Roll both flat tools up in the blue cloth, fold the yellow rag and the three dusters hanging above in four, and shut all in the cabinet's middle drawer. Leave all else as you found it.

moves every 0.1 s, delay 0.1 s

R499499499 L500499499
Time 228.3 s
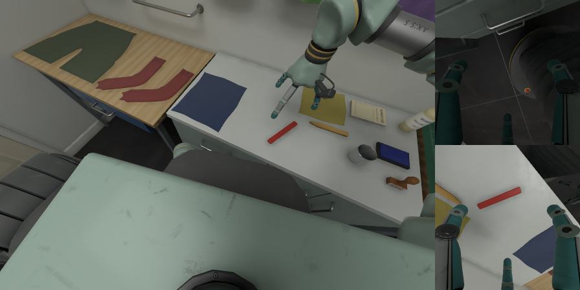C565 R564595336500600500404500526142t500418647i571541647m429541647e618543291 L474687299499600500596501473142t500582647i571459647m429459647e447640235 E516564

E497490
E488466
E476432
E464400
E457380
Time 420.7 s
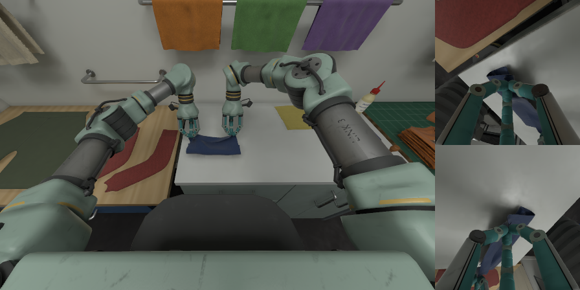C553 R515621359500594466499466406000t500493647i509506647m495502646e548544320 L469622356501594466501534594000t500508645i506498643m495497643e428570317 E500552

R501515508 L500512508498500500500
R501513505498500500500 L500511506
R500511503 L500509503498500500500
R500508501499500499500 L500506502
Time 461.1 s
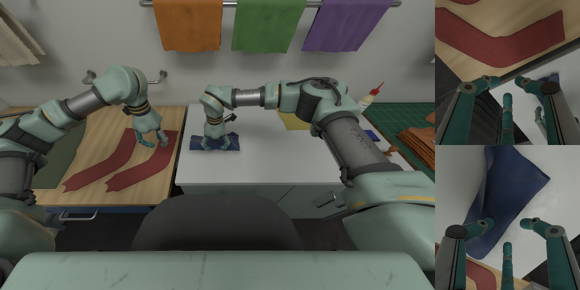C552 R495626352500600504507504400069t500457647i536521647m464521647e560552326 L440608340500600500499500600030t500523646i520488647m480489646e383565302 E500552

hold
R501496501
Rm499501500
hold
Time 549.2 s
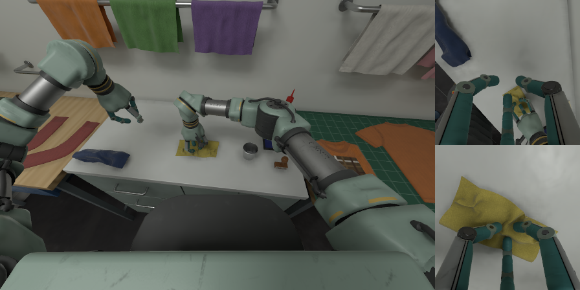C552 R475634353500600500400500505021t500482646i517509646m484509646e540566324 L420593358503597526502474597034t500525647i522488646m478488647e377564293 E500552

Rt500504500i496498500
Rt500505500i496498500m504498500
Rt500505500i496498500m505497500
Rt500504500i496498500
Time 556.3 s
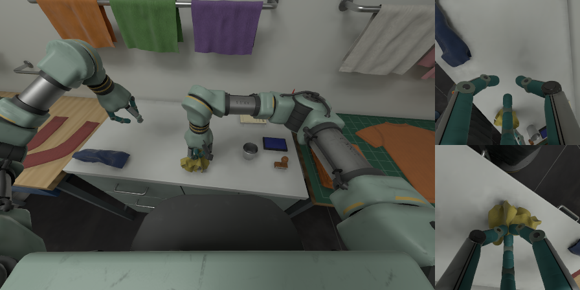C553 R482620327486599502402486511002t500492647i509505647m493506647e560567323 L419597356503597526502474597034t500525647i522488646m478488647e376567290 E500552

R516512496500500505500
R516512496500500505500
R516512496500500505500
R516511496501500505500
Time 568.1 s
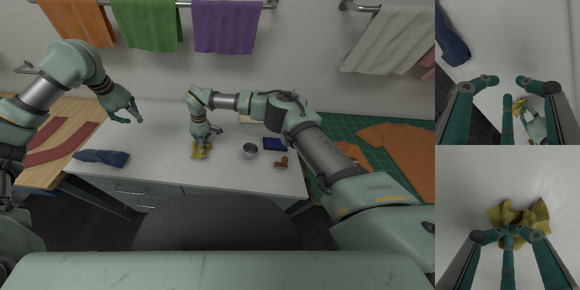C553 R482636356500600500418500442002t500492647i509505647m493506647e544565323 L419597356503597526502474597034t500525647i522488646m478488647e376567290 E500552

R501505504
hold
hold
R502501499
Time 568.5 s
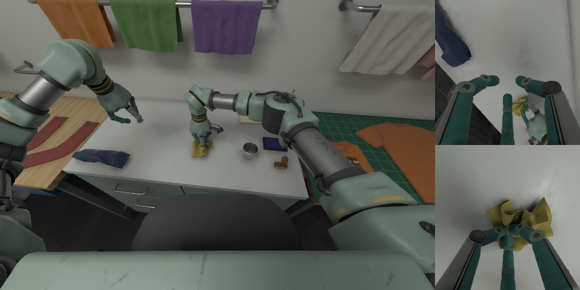C553 R482637358500600500420500440002t500492647i509505647m493506647e542566323 L419597356503597526502474597034t500525647i522488646m478488647e376567290 E500552

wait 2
Rt500514492i482489487m517488488
Rt500499497i497498495m502497495
Rt500481500i514508499m484507500
Rt500480500i520511500m478511501
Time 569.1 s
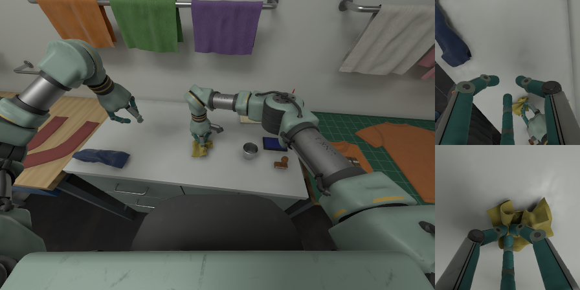C552 R483634360500600500420500440008t500487646i511506645m491506645e544562325 L420593358503597526502474597034t500525647i522488646m478488647e377564293 E500552

Rt500478501i521513502m477512502
R501499498t500489500i517510501m483509501
Ri511507500m487506500
Ri508504499m491504500
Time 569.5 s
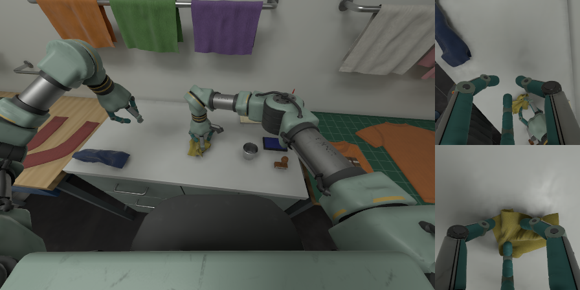C553 R482637358500600500420500440055t500466646i532519646m470518646e542566323 L419597356503597526502474597034t500525647i522488646m478488647e376567290 E500552

Rt500501500i503501500m496502501
Rt500507498i490494498m509495498
Rt500515495i478487494m521488494
Rt500498501i497498501m503499501
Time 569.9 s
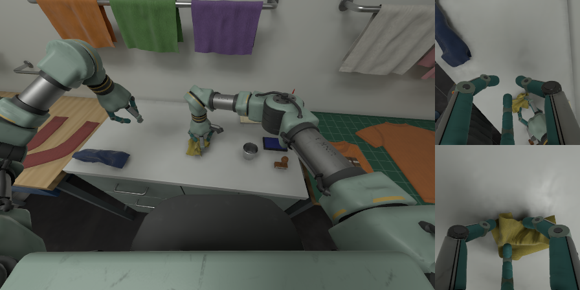C553 R482638358500600500420500440040t500474644i525515644m476514644e542566323 L419597356503597526502474597034t500525647i522488646m478488647e376567290 E500552

Ri503502502
Ri507504503
Rm495503502
Ri503502501m495502501
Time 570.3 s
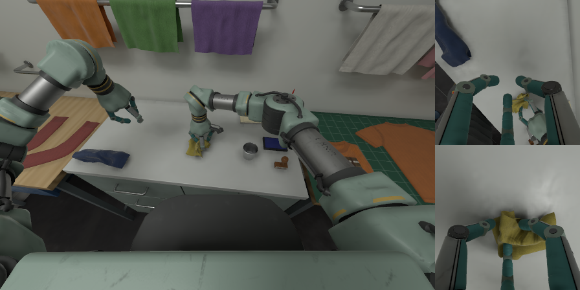C553 R482637358500600500420500440049t500467647i528516646m473516646e542566323 L419597356503597526502474597034t500525647i522488646m478488647e376567290 E500552

hold
Rm495502501
Ri503501501
hold
R501498499t500505500i498498501m501499501
R501492498500498500500t500506500i492495500m508495501
R501483498500496500500t500506500i495497500
R501474497500493500500t500506500i494497500m505497500
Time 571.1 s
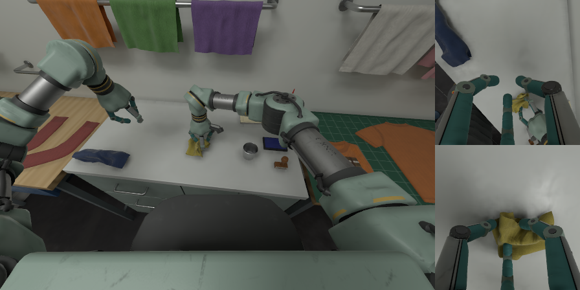C552 R483633360500600500420500440041t500472647i524514647m475514647e544561325 L420593358503597526502474597034t500525647i522488646m478488647e377564293 E500552

R501469497501491500500t500506498i493496497m506496497
R502470496501487500500t500514494i482490491m517490491
R502474495500484500500t500501500i499500500m501500500
R504479493500482500500
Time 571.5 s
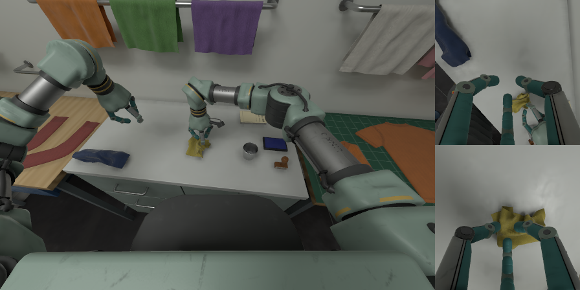C553 R482629357500600500426500433021t500480645i515509644m484509644e544560323 L419597356503597526502474597034t500525647i522488646m478488647e376567290 E500552

R505481492500482500500t500494503
R506484491500482500500
R507486490500482500500
R508489489500482500500
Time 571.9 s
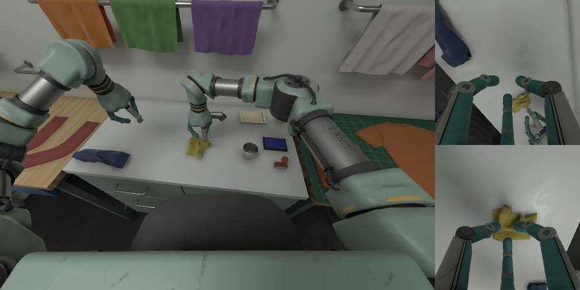C553 R483622355500600500443500418029t500477647i519512646m481511646e547554324 L419597356503597526502474597034t500525647i522488646m478488647e376567290 E500552

R509491489500482500500
R509493490500485500500
R507496491500488500500
hold
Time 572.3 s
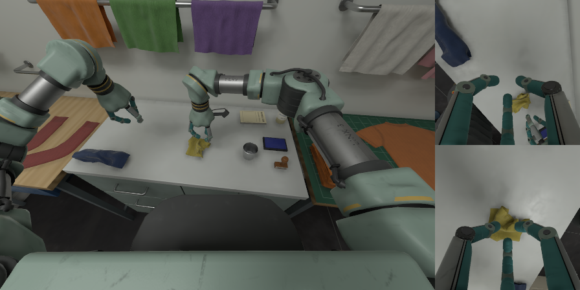C553 R485620352500600500458500409030t500477647i519512646m481512646e550552324 L419597356503597526502474597034t500525647i522488646m478488647e376567290 E500552

hold
hold
hold
R498499497501499500500
R494499495503497499500
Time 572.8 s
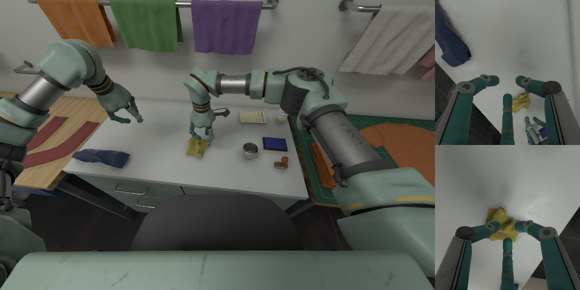C553 R486620351500600500463500407030t500477647i519512646m481512646e551551324 L419597356503597526502474597034t500525647i522488646m478488647e376567290 E500552

R488501493506495499500
R484503492509494498500
R482506491510493498500
R483508491510493498500
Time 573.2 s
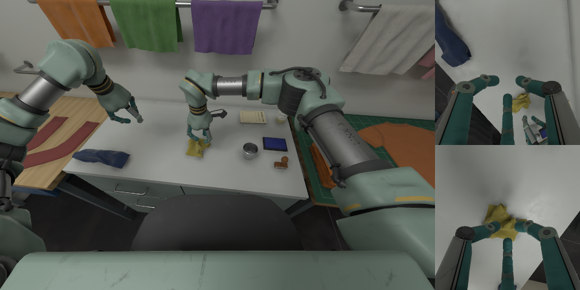C553 R482620349501600507468507405030t500477647i519512646m481512646e547551324 L419597356503597526502474597034t500525647i522488646m478488647e376567290 E500552

R485511492510492498500
R487512492511492498500
R489514493511492498500
R492515494511492498500
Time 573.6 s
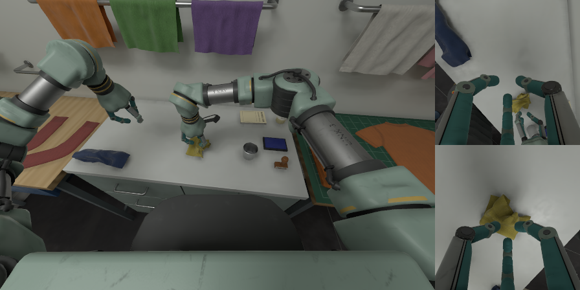C553 R477624348503598519477519405030t500477647i519512646m481512646e543552324 L419597356503597526502474597034t500525647i522488646m478488647e376567290 E500552

R494517495510493498500
R497518497508494498500
R499521498
R500522499503498499500
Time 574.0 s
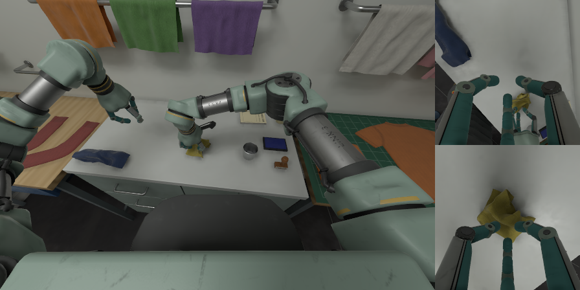C552 R476626349504596529485529406030t500477647i519512646m481512646e542551325 L420593358503597526502474597034t500525647i522488646m478488647e377564293 E500552

R501520499
R502516499
R502509499
R501504499
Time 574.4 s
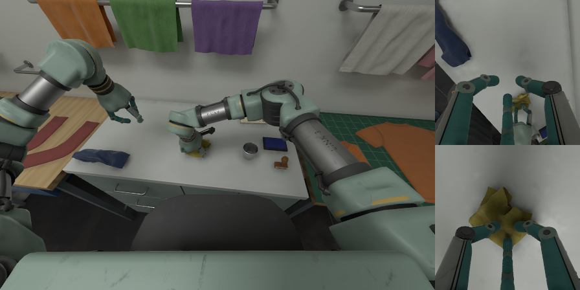C553 R475636347504595530486531406030t500477647i519512646m481512646e539558323 L419597356503597526502474597034t500525647i522488646m478488647e376567290 E500552

hold
Ri502502502
hold
Ri503503502
Rt500491500i512508502m491505500
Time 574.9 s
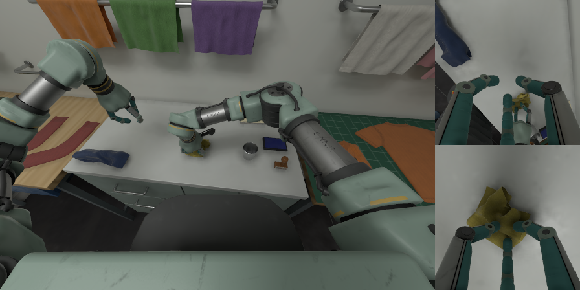C552 R476633349504595531486531406028t500477647i518509645m481512646e540555325 L420593358503597526502474597034t500525647i522488646m478488647e377564293 E500552

Rt500487500i518512502m485508500
Ri519514502m484509500
R502501499i518513501m487507500
Ri516512502m490505501
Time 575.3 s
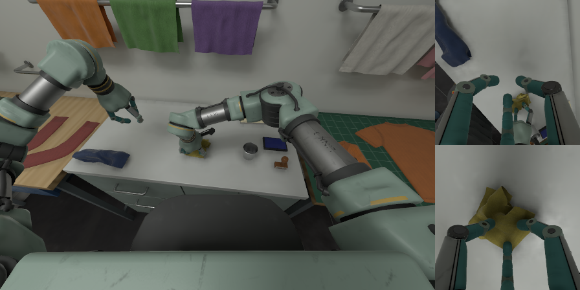C552 R476633349504595531486531406052t500465647i527515645m469518646e540555325 L420593358503597526502474597034t500525647i522488646m478488647e377564293 E500552

Ri514510502m493504501
Rt500501500i508506502m495503501
R502502499t500505499i498499501m504498500
R502502500t500509498i491495499m510494498
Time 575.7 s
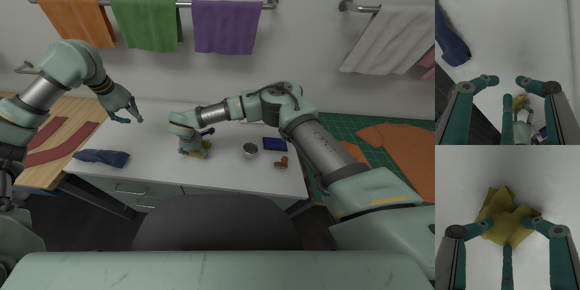C552 R476633349504595531486531406057t500466646i531518645m466519646e540555325 L420593358503597526502474597034t500525647i522488646m478488647e377564293 E500552

Rt500510497i488493498m514492497
R502501501t500507498i491496499m509495498
R502499501t500503500i497499501m503498500
Ri501501502m499501502
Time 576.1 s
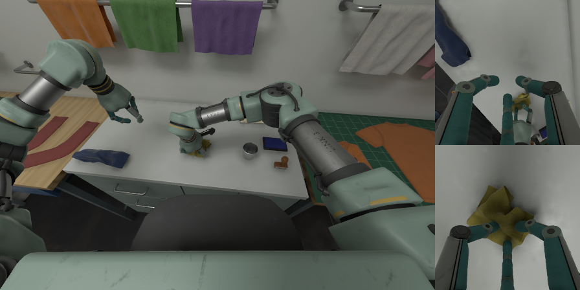C552 R476634350504595530486531406033t500476644i520511643m478513644e541555325 L420593358503597526502474597034t500525647i522488646m478488647e377564293 E500552

R501498500t500499502m498501502
hold
Ri502502502m499501501
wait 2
Ri502502501
Ri503502501
Rm499501500
hold
R501498499
R502491500
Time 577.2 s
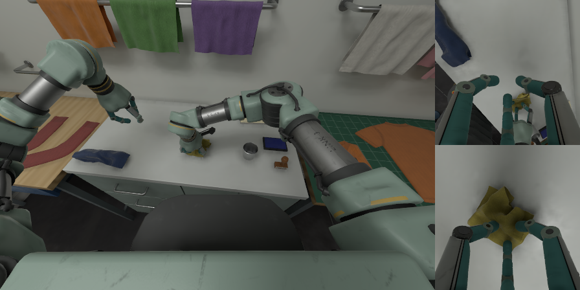C552 R476633350504595531486531406037t500475646i521512645m475514646e541555325 L420593358503597526502474597034t500525647i522488646m478488647e377564293 E500552

R502483501
R502479502498500501500i502501501
R501480501495500501500
R500485500491500502500t500494501i504502501m498501501
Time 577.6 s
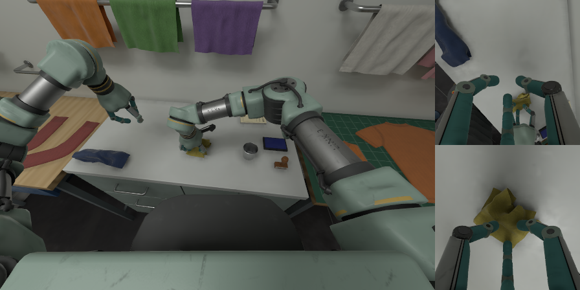C553 R475632348503596529486529405039t500475646i524514646m475515646e541555323 L419597356503597526502474597034t500525647i522488646m478488647e376567290 E500552

R500489499488500502500t500489501i507504501m494503501
R499492498486500502500
R499495497486500502500t500495500
R499496496487500501500
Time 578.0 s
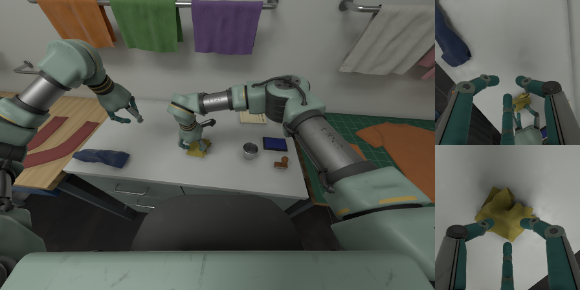C552 R476626350502599517485517403054t500465647i530517647m470517647e542551326 L420593358503597526502474597034t500525647i522488646m478488647e377564293 E500552

R499498496489500501500
R500498496
hold
hold
